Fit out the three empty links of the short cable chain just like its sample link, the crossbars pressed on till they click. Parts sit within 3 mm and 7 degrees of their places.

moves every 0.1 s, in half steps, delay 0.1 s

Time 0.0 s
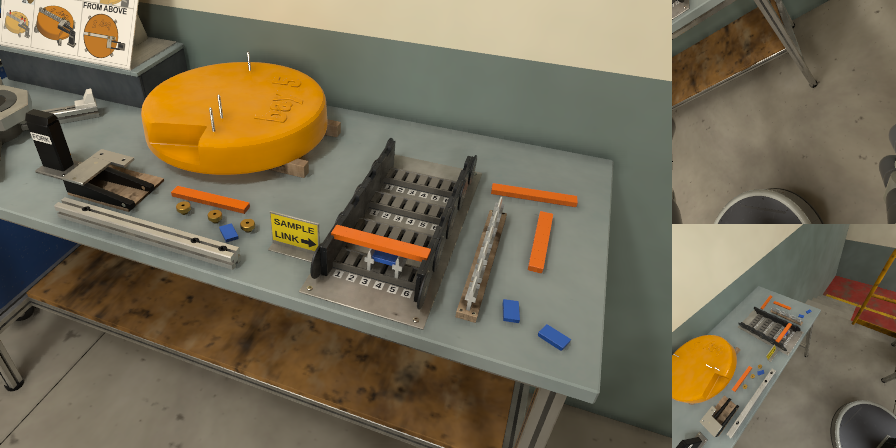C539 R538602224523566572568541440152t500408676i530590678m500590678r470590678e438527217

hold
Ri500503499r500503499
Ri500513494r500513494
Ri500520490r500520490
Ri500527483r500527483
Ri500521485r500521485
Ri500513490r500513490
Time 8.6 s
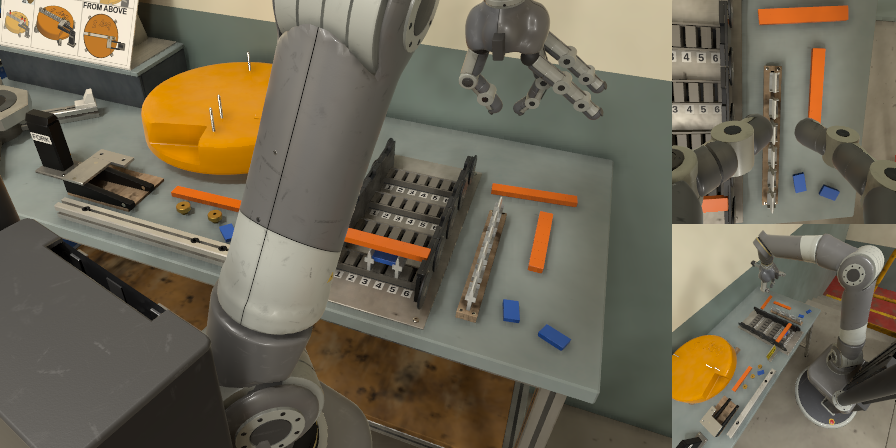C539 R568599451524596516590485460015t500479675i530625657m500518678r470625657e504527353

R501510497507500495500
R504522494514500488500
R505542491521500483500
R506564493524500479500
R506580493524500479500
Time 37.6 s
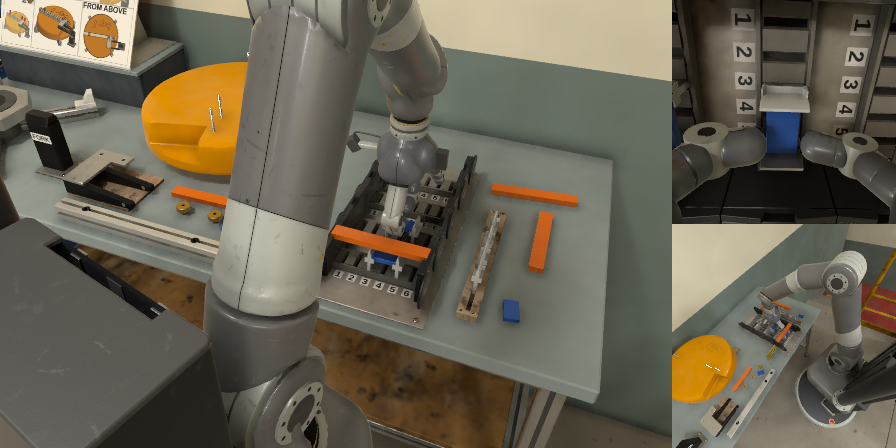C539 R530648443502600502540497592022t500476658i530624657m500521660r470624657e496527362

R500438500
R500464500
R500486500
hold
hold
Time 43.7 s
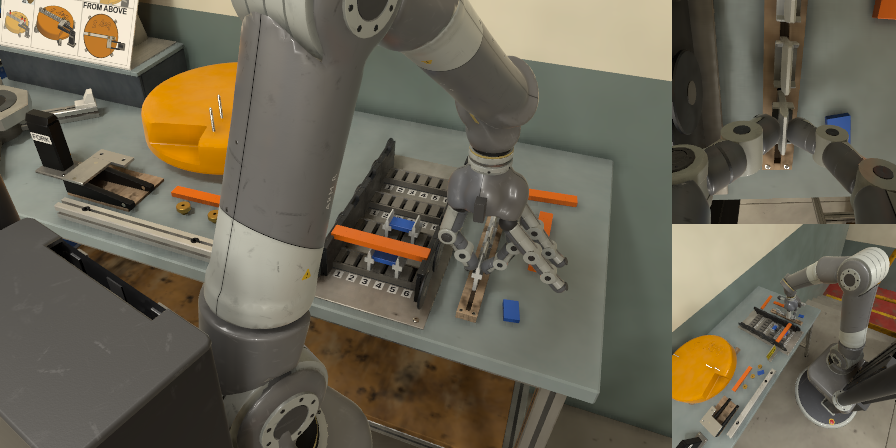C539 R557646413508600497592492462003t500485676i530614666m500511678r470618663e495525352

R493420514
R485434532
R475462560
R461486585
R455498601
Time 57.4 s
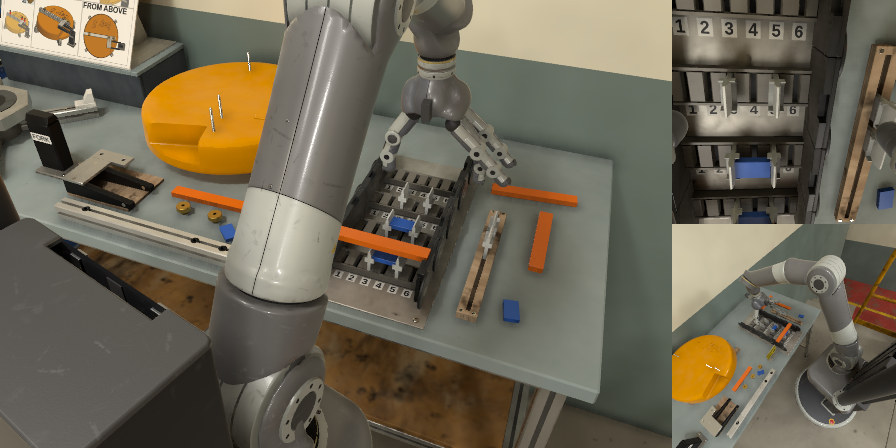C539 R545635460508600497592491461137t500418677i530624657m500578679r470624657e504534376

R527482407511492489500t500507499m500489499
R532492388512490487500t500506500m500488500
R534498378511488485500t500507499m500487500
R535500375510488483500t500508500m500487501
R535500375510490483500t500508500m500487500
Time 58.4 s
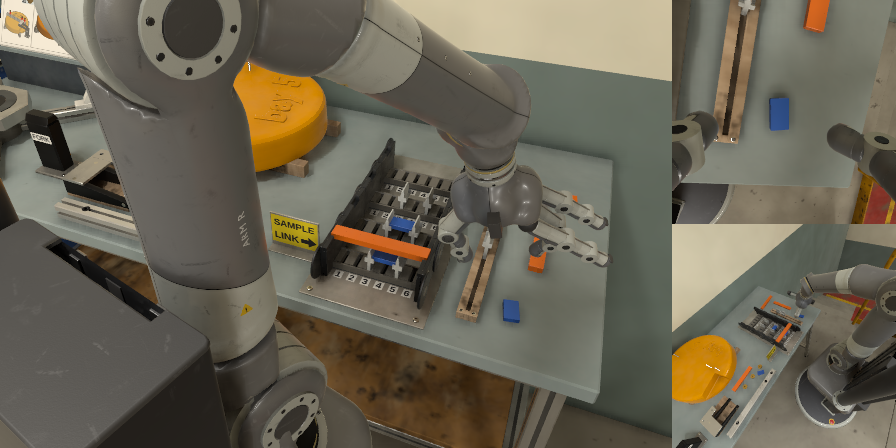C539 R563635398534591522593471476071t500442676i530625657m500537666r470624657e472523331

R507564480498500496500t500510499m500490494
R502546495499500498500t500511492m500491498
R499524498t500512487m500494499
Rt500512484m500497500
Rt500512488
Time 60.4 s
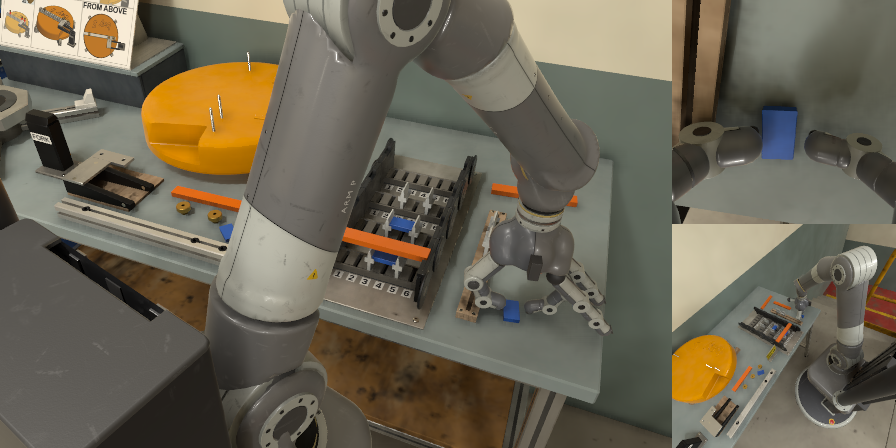C539 R570661400501600500598498479025t500474658i530625657m500523660r470624657e506528358

R502510499t500504500m500495500
Rt500505500m500495500
R504508498m500495500
Rt500505500m500495500
Rt500505500m500495500
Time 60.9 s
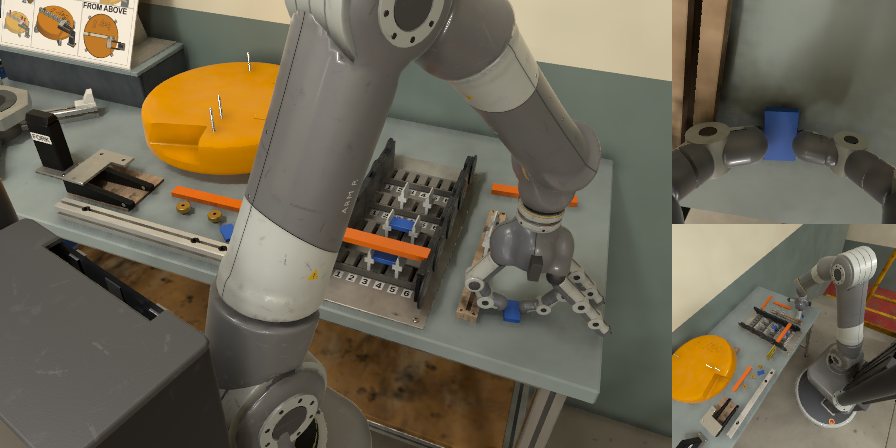C539 R570661400501600500598499480013t500478659i530625657m500514660r470624657e506529358

Rt500500499m500495500
Rt500497499m500511501
R499504498t500493500m500517501
R497500499t500492500m500519501
R497496499t500492501m500514501
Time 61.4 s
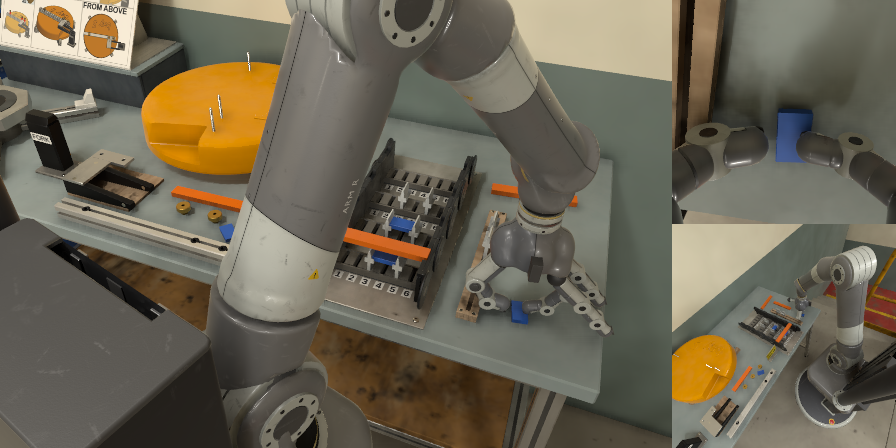C539 R570661399502600500598498479026t500475658i530625657m500525659r470624657e506528358

R498494501m500509501
R500488500t500496500m500499500
R500482500t500501500m500494500
R500480500t500503500
R500482500m500496500
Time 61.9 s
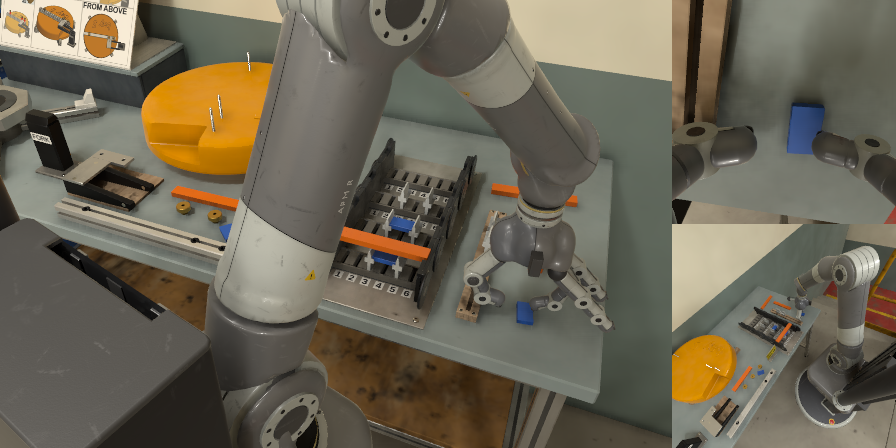C539 R570658399503600500598497479032t500471658i530625657m500527660r470624657e504528357

hold
hold
R500500500
hold
R504502498500502500500
R517512495500506500500
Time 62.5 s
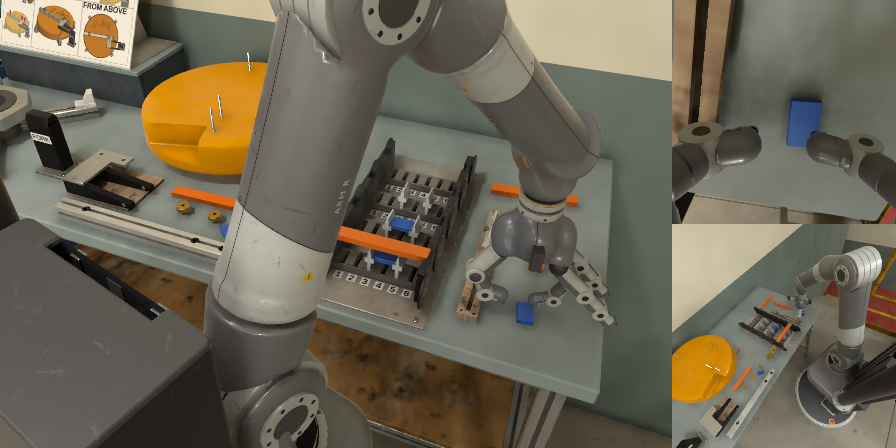C539 R570657399503600500598497479029t500473658i530625657m500525660r470624657e503527356

R527522493500506500500
R522524495500504500500
R509518496t500503500m500495500
R501510497500502500500
R500506500t500503500m500495500
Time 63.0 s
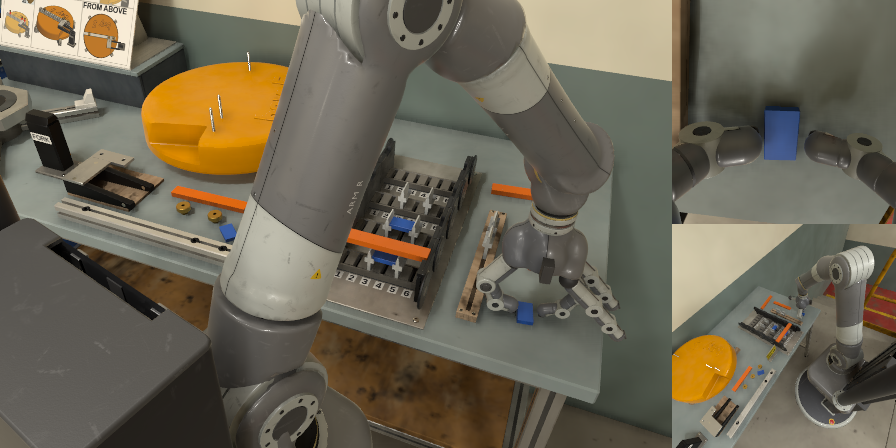C539 R574662398502600499597498475024t500475658i530625657m500522660r470624657e508529359

Rt500504499m500495500
R500500500m500495500
Rt500504500m500495500
Rt500499500m500499500
Rt500501499i500496503m500497498r500497502
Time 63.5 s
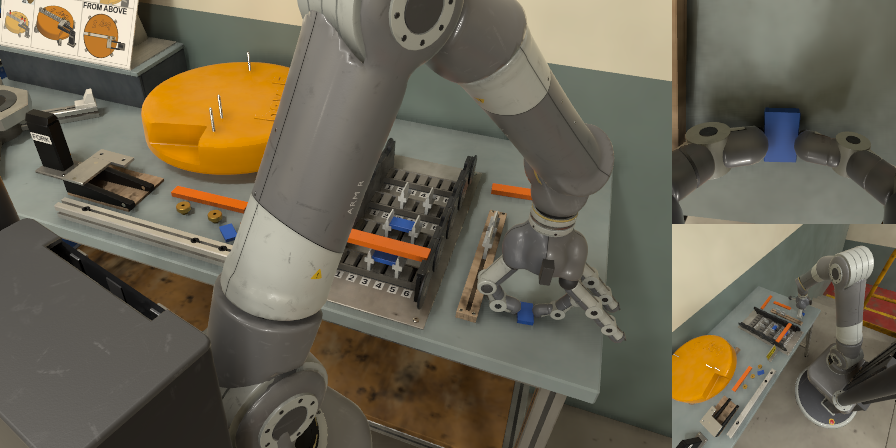C539 R574662398502600499597498475016t500477658i530625657m500517660r470624657e508529359

Rt500502498i500493506m500496497r500493506
R500498500t500504499i500492506m500495498r500492506
R500490500502500499500t500504499i500492506r500492506
R497472503505498496500i500492506r500492506
R488442513513490488500t500503498i500492505r500492505
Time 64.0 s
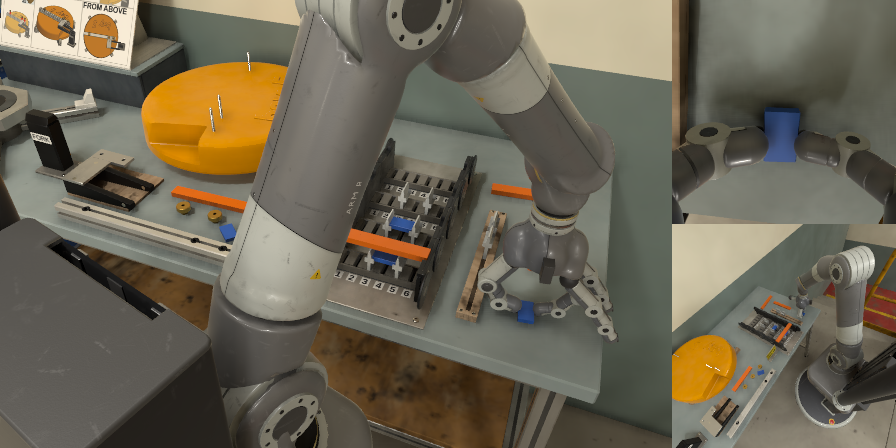C539 R574659398503600501597497476016t500478658i530614665m500517660r470614666e506528357

R479420533521478478500i500492505r500492505
R463414558524462473500i500492505r500492505
R452428583520448470500i500494504r500492504
R446458596515442468500i500494504r500494503
R443482599509440468500
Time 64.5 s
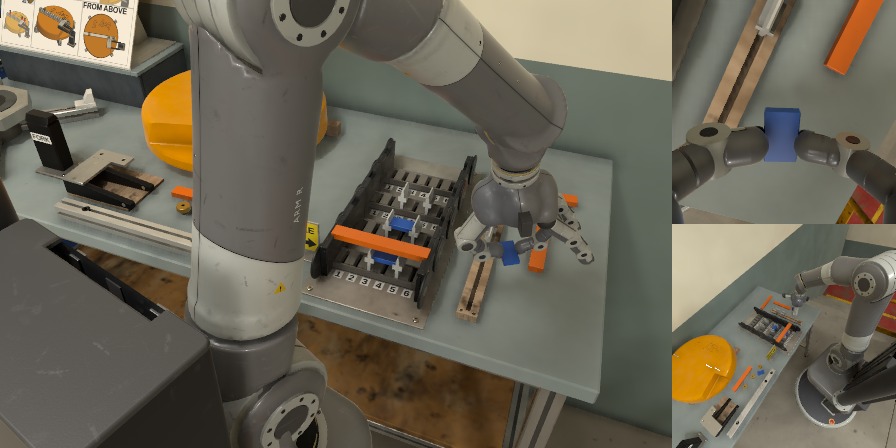C539 R564640417523594525596473512016t500477658i530603672m500517660r470601673e486523344

R444496601500440474500
R445500603490440480500
R446500606479442487500
R446500606474442495500
R446500606469440504500
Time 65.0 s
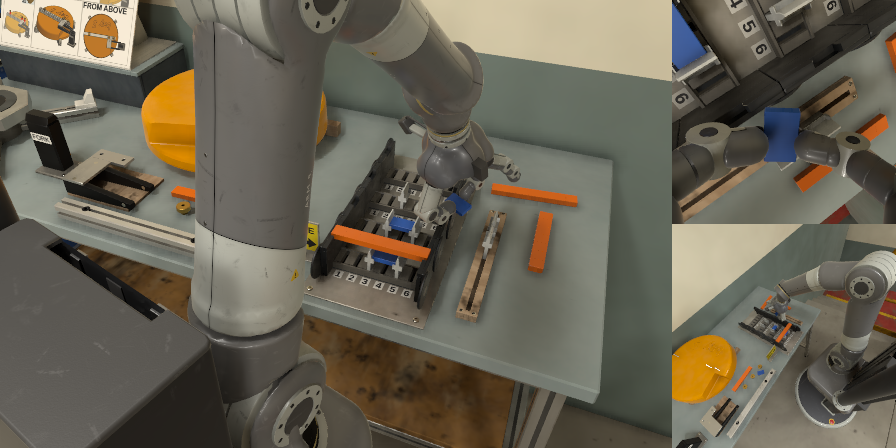C539 R549639445522594527568465564016t500477658i530600674m500517660r470600673e490524353

R452504600465442510500
R463514582466452516500
R473524561471466518500e563546584
R489526531480482515500
R497524510489494511500
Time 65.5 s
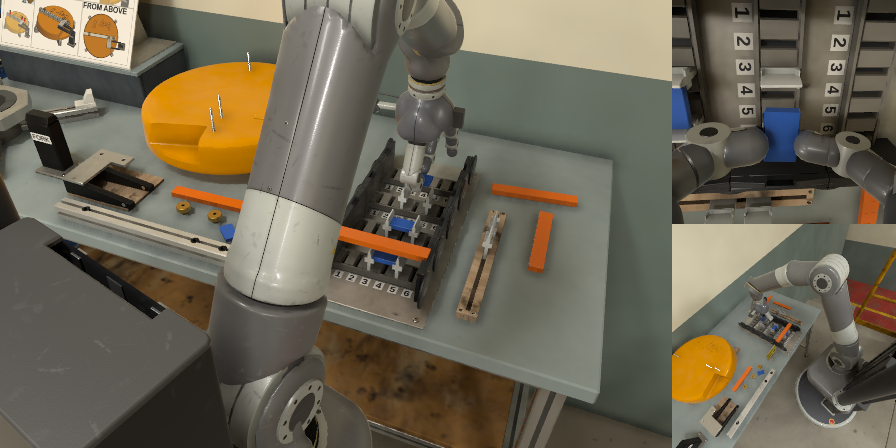C539 R540643464504600505540494591016t500477658i530600674m500517660r470600673e504533374

hold
hold
hold
R500500500
R500502500
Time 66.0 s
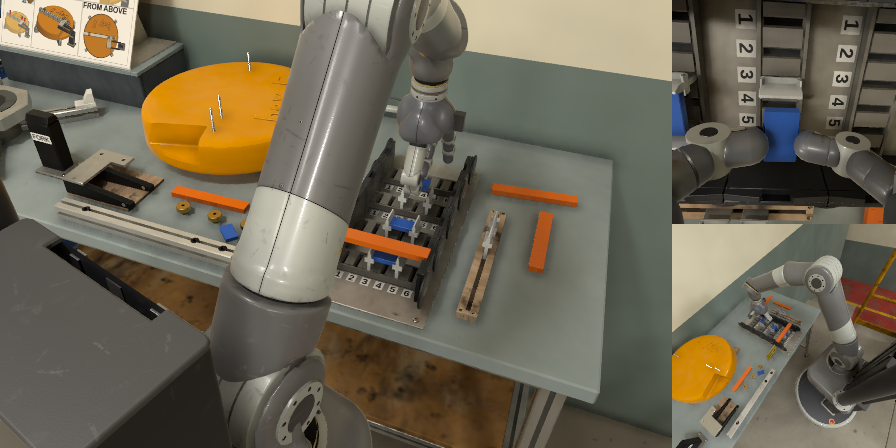C539 R539645464500600502539498592016t500477658i530600674m500517660r470600673e507536378

R499506498498502496500
R499512498498502494500
R498516501
R500516500
R499514498
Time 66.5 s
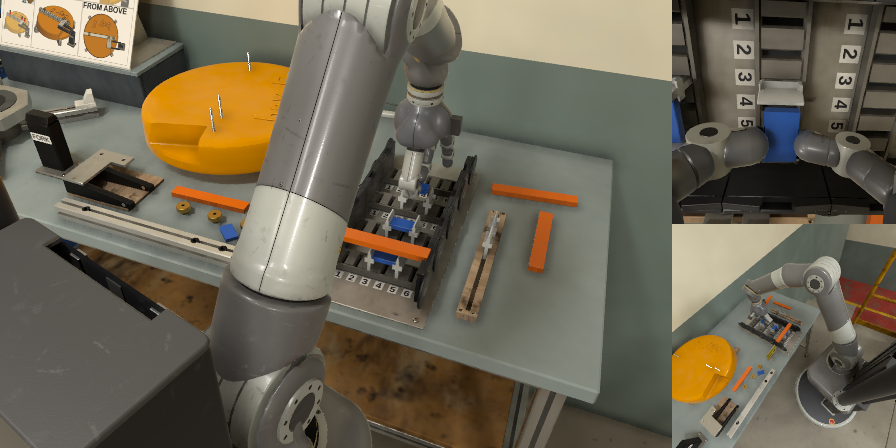C539 R539649464503600501540498592016t500477658i530600674m500517660r470600673e507537380

R500514500
R500512500
R500510500
R500508500
R500508500t500502499m500496498
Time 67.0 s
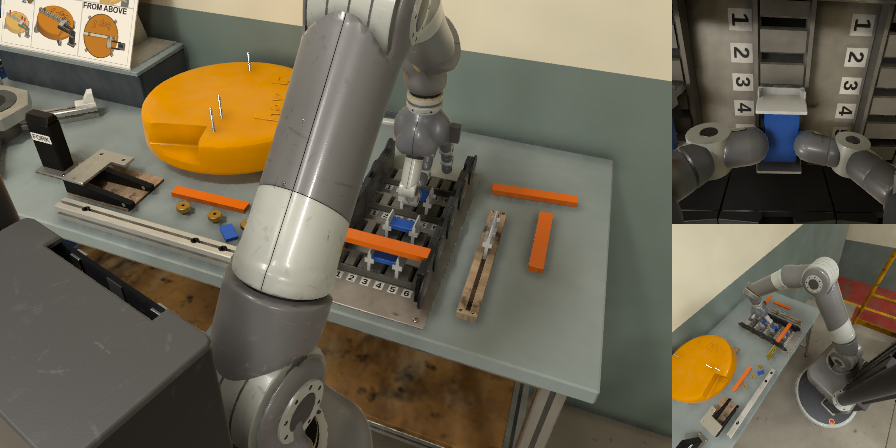C539 R539652464503600501540498592016t500477658i530600674m500517660r470600673e508537380

Rt500501500m500499500
Rt500499500m500501500
Rt500497500m500503500
hold
Rt500499500i500511493m500504500r500511494
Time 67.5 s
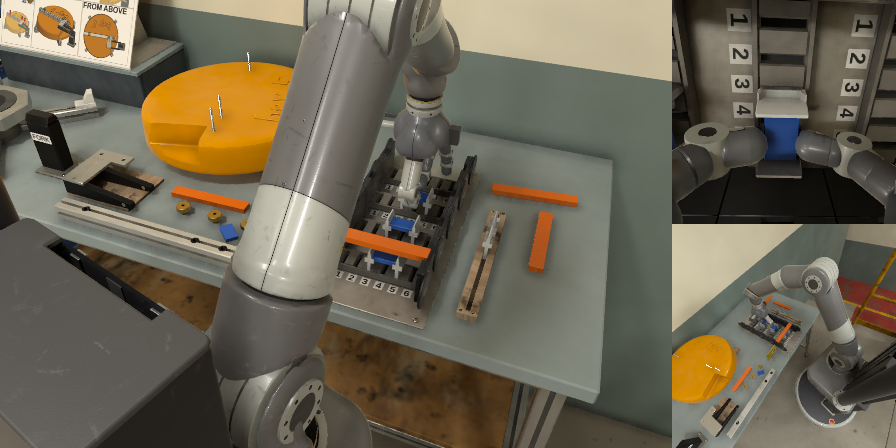C539 R539652464503600501540498592020t500475658i530600674m500519660r470600673e508538381

Ri500516490r500515491
Rt500501500i500516489r500516490
Ri500513490r500513490
Ri500509493r500509493
Ri500506495r500506495
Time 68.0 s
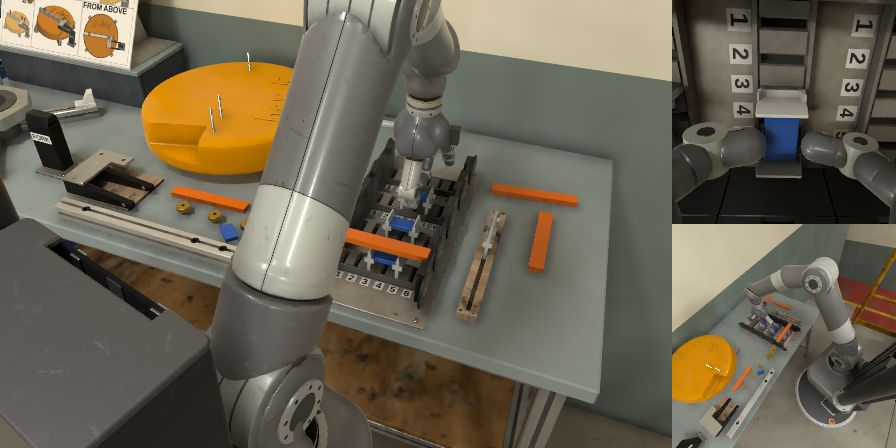C539 R539652464503600501540498592022t500476658i530621660m500522660r470621660e508538381

hold
Ri500501499r500501499
R500496500i500501499
R500488500
R500474500
R500452500
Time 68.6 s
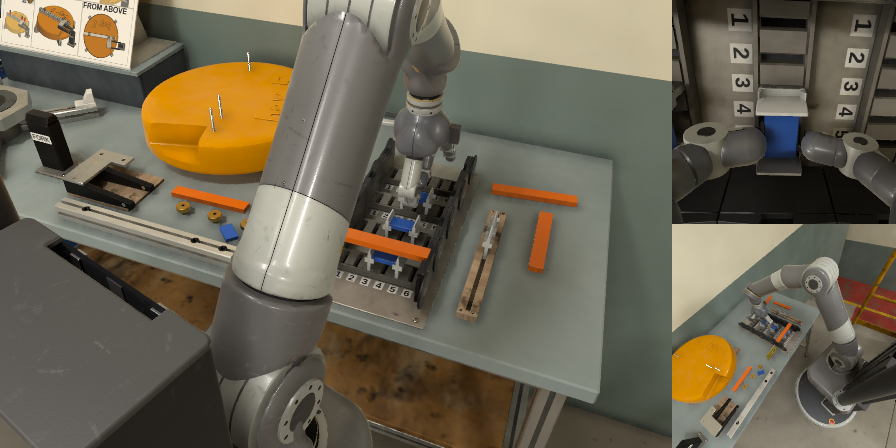C539 R539651464503600501540498592022t500476658i530624657m500522660r470624657e507537380

R500440500
R499452498
R500474500
R501490502
hold
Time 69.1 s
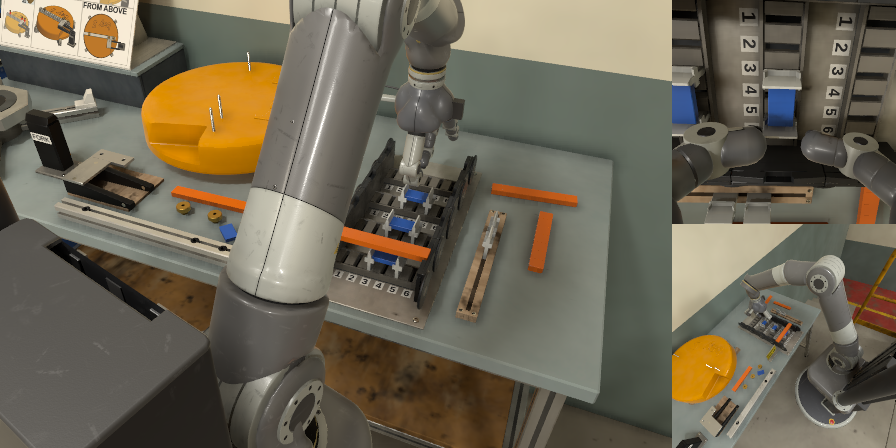C539 R539640464503600502540497592022t500476658i530624657m500522660r470624657e505535377

hold
Rt500499501m500501501
Rt500489510m500511509
Rt500467520m500534519
Rt500449519m500554517
Rt500447508m500549507
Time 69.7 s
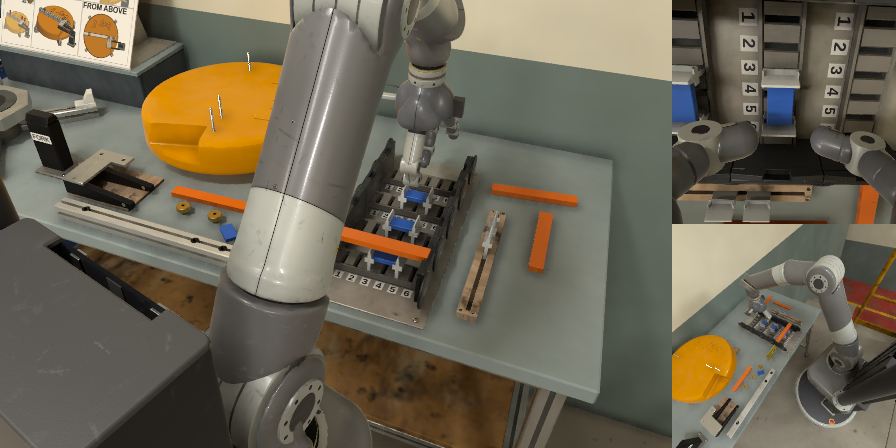C539 R539639464503600501540498592065t500457674i530624657m500545677r470624657e505535377

Rt500462499
Rt500479496m500517497
Rt500491497
hold
R501496497t500504499m500493500
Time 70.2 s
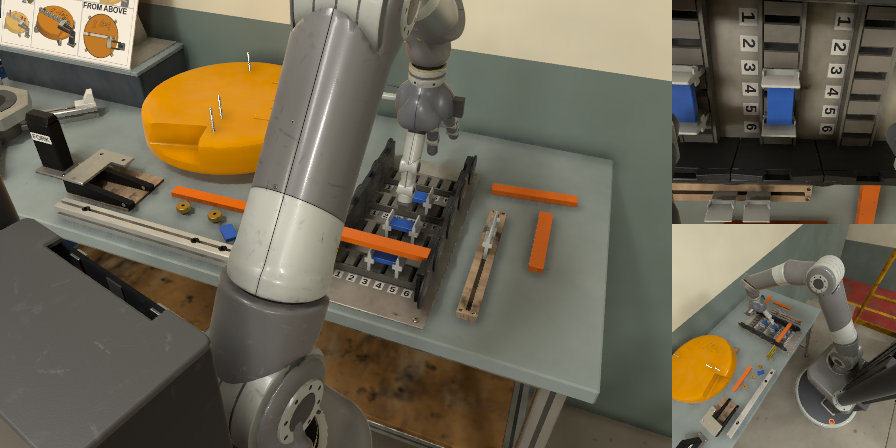C539 R539639464503600501540498592152t500409677i530624657m500590678r470624657e505535377

R501486497502502499500t500511499m500488500
R504478494502508499500t500511500m500489500
R509478485505518496500t500510499m500489499
R513484475508530492500t500507500m500489500
R520488464511542491500t500506500m500489500
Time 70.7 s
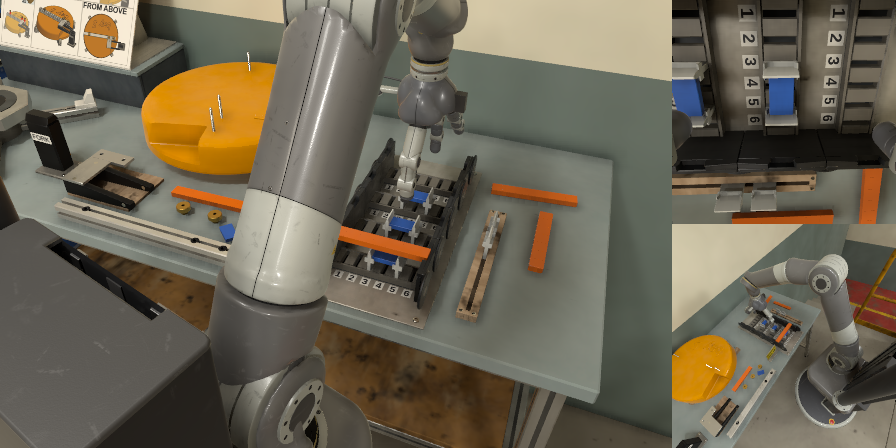C539 R541635462505600504549494587128t500422676i530624657m500574678r470624657e502532372

R524492458516552491500t500506500m500488500
R528496452518558492500t500507500m500488500
R529498449522562491500t500508500m500488500
R530500447525564492500t500508499m500488500
R530500447526564496500t500509499m500488500
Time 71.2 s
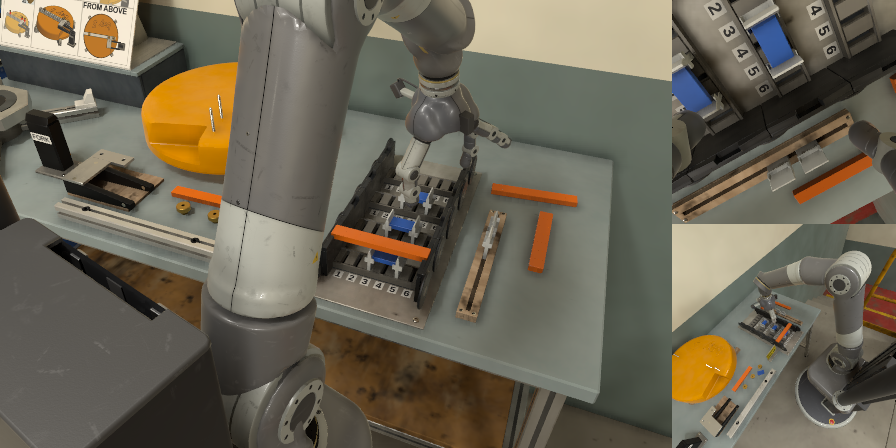C539 R548634450519597515585476547100t500432676i530624657m500555678r470624657e492525358

R530500447529564497500t500509500m500488500
R530502447531562496500t500509500m500488500
R529500449532558498500t500510500m500488500
R529500454530554500500t500510500m500488500
R524502458527546502500t500510500m500488500
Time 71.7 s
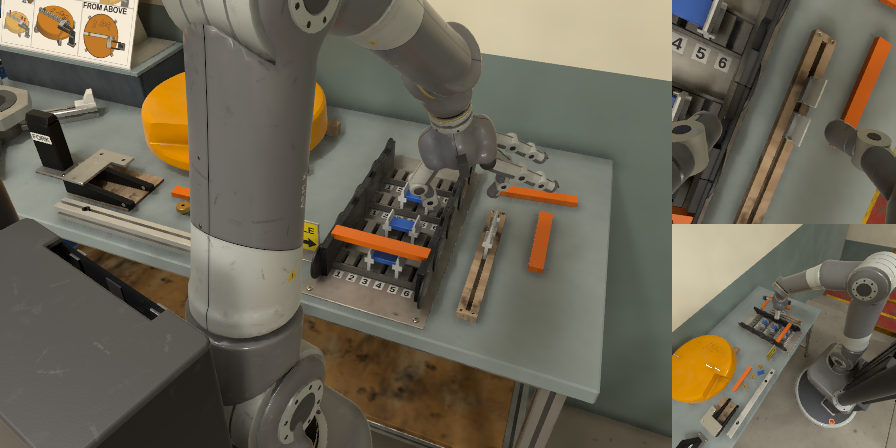C539 R557634436533590527594470484069t500445676i530624657m500537678r470624657e484523345

R519502466522536502500t500512500m500488500
R512500478516524502500t500512500m500488500
R508500488509514501500t500512500m500494500
Rt500512500m500494500
Rt500512500
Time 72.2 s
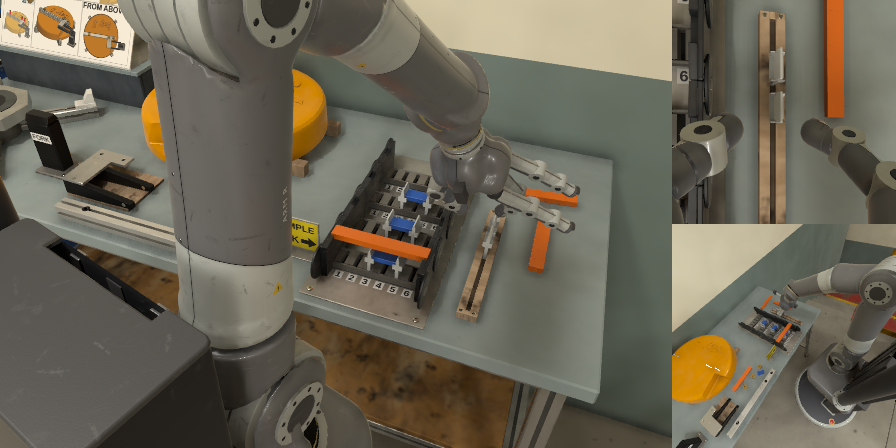C539 R561634429539586532587477456037t500461676i530624657m500522678r470624657e482522341

R500498500500500500500t500513500
Rt500513500
Rt500504499i500499501m500493498r500499501
Rt500502500i500501500m500500499r500501500
R501502502498500501500t500503500m500501500
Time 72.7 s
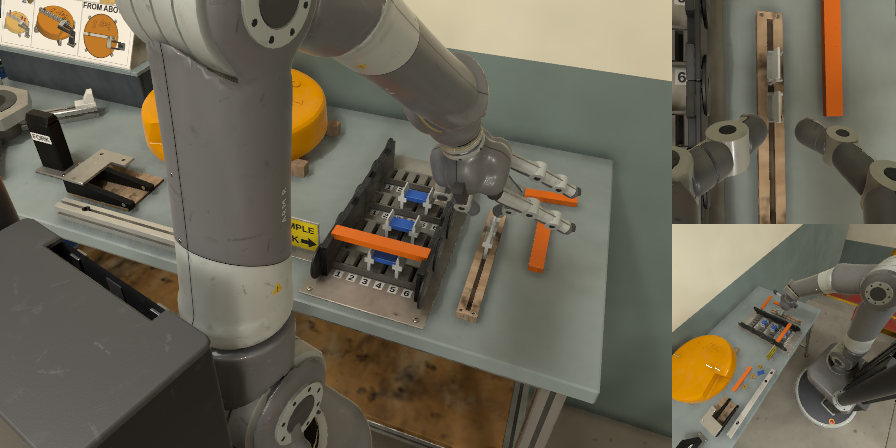C539 R561634429539586532587477456017t500476676i530624657m500516677r470624657e482522341

R504504505492500508500m500503501
R510510509483500516500t500503500
R519522514471502525500
R523536519462502533500
R524548521462502535500
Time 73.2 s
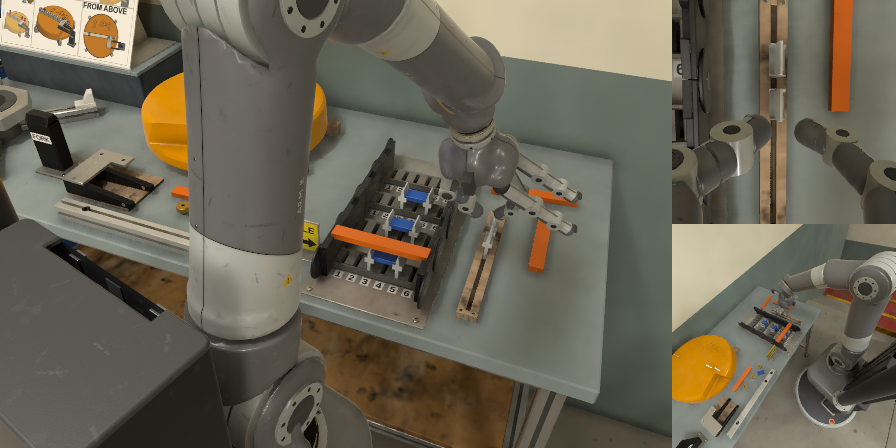C539 R563638431526595517589482459016t500479676i530623658m500518678r470624658e493525355

R520558518469502530500t500501500m500499500
R511550511480500519500t500505500m500495500
R503532503
R500514500498500501500t500505500m500495500
Rt500505500m500495500
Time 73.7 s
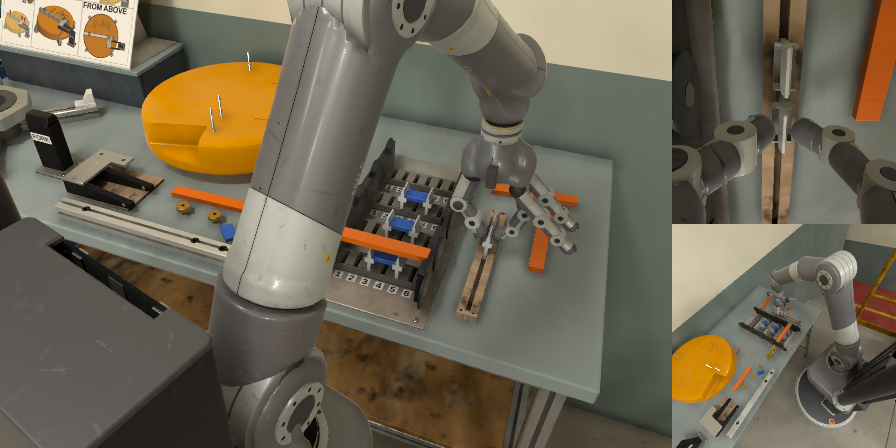C539 R566650434508600497592492461008t500483676i530623658m500514678r470624658e506532370

Rt500505500m500495500
Rt500501500m500499500
R499500498t500501499i500500499m500496498r500499500
Ri500498501r500498502
Rt500504499i500498502m500495498r500498502
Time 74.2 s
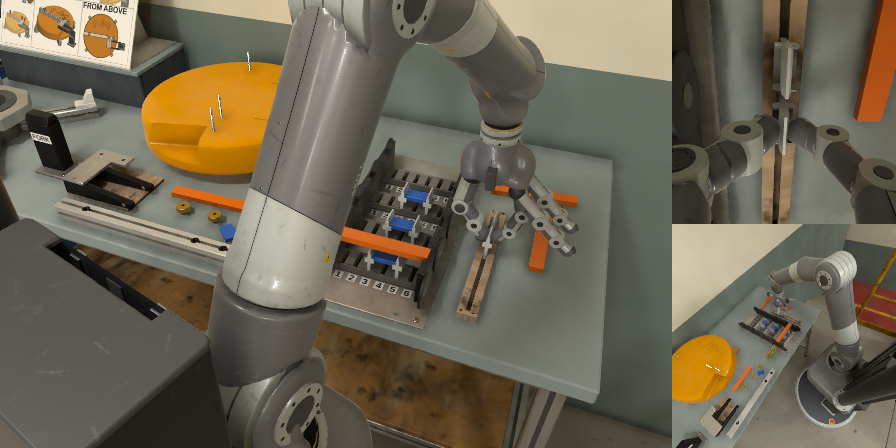C539 R566650434508600497592491461003t500485676i530621660m500511678r470621660e506532370

R500494500r500499500
R500484500
R500460500t500503499i500500499r500499501
R500430500r500496503
R497418508
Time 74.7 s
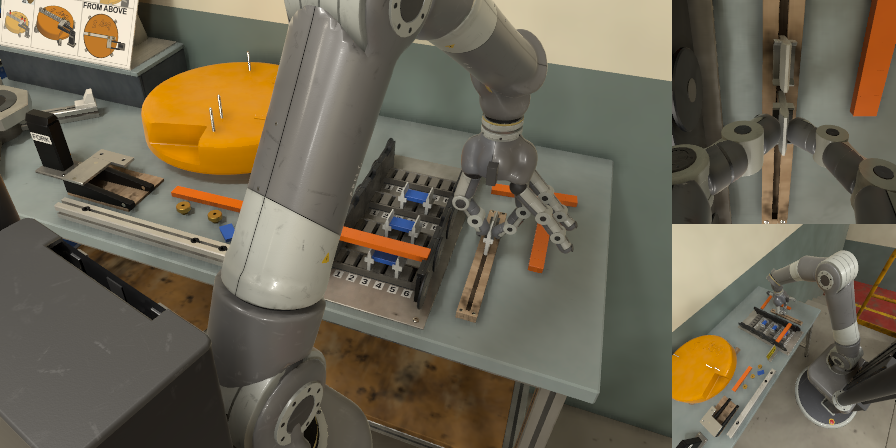C539 R566643434508600497592491461002t500486676i530617663m500511678r470620661e503530367

R491424521r500498502
R480448547r500499501
R468476574
R457494596r500502498
R453500606
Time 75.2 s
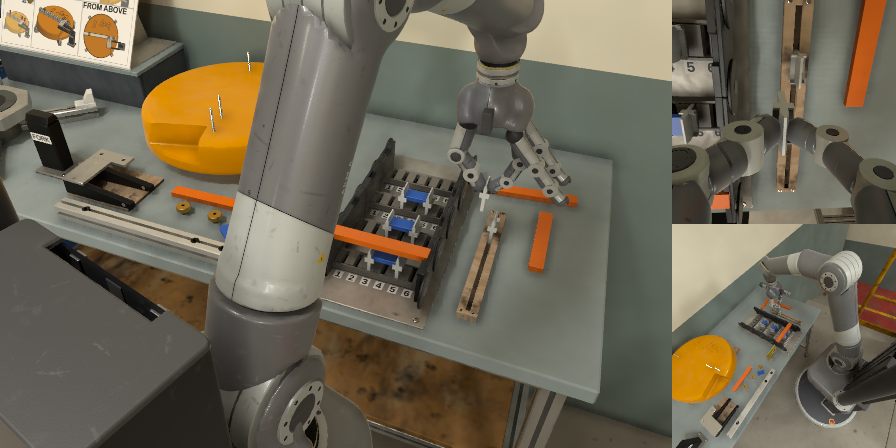C539 R561629446508600497591491461002t500486676i530613666m500511678r470612667e502532372

R451500607
R451502607
R455510605
R456522603e509548570
R461542585e510546561
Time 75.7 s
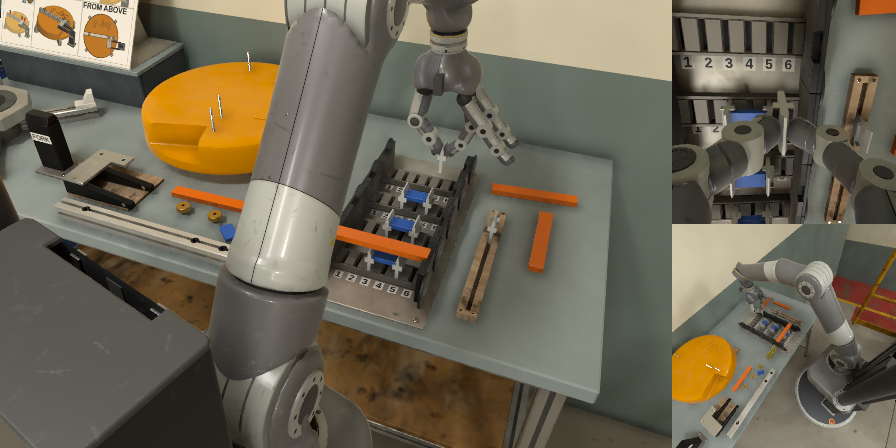C539 R548630475508600496591491461002t500486676i530613666m500511678r470614666e504543392

R472564559
R483562533
R495542513
R501520502
hold
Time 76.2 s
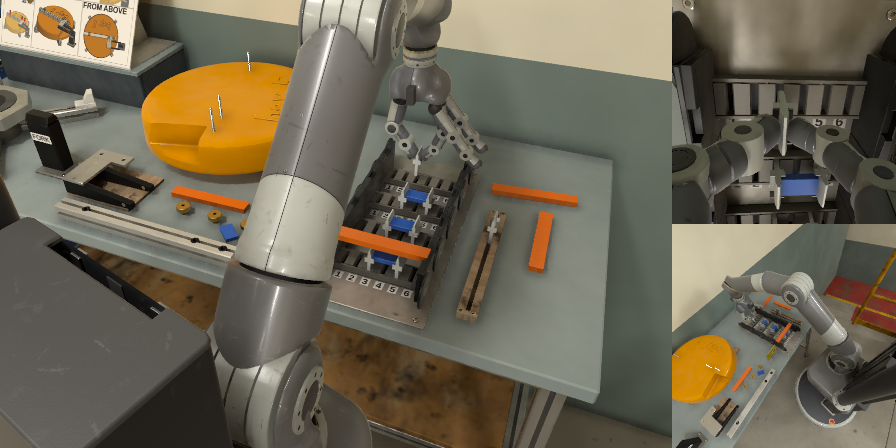C539 R542643487508600496592491461002t500486676i530613666m500511678r470614666e505550400

hold
hold
R501506497
R500512496501500502500
R501512497
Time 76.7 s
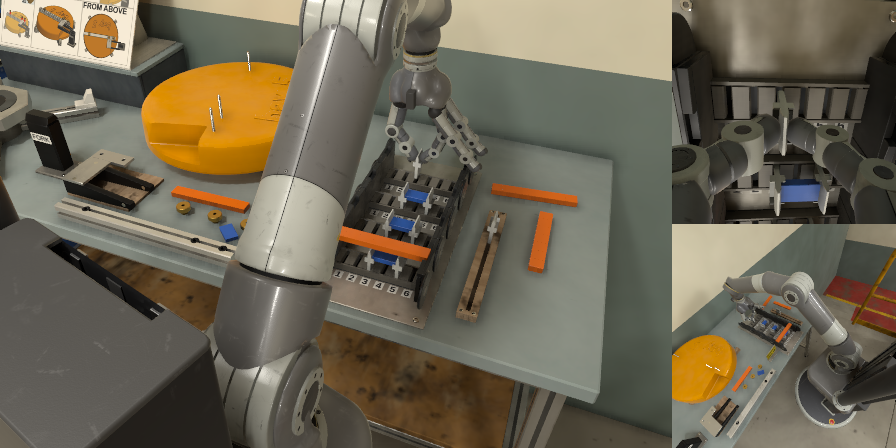C539 R542645487508600497592492461002t500486676i530613666m500511678r470614666e506550399

R502508499
R500508500
R500510500
R500512500
R500512500t500502499i500505496m500497499r500503497
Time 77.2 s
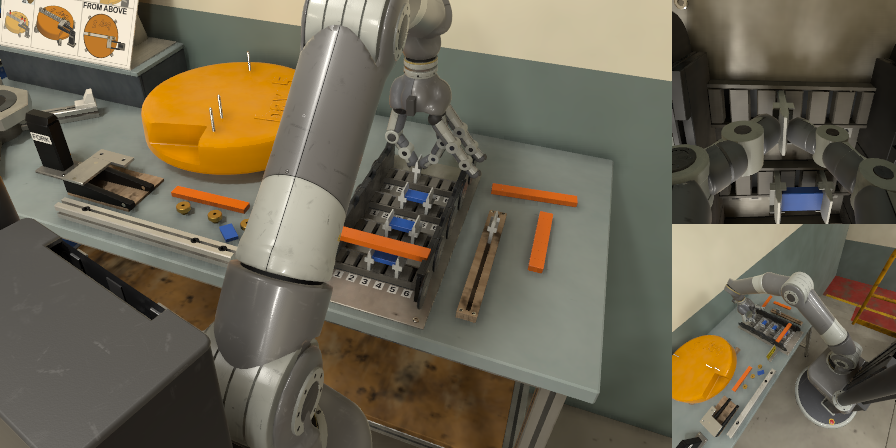C539 R542648487507600497592492461002t500486676i530613666m500511678r470614666e506550400

Rt500501500i500502499m500499500r500501499
Rt500499500i500501500m500501500r500501500
Rt500498500m500502500
Rt500496500i500499501m500503500
Rt500496500m500503500r500501500
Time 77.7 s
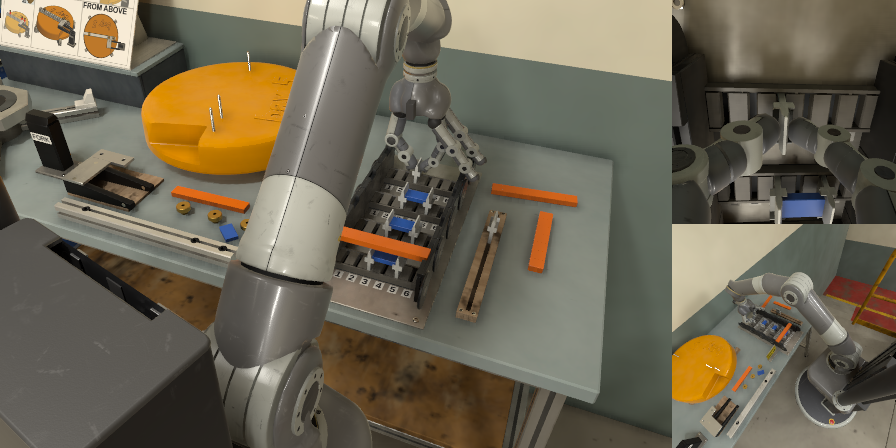C539 R542649487507600497592492461006t500484676i530614666m500513679r470614666e506551400

Ri500504497r500503498
Rt500499499i500508494r500506495
Ri500508494m500501499r500507494
Ri500506495r500505495
Ri500505495r500505496
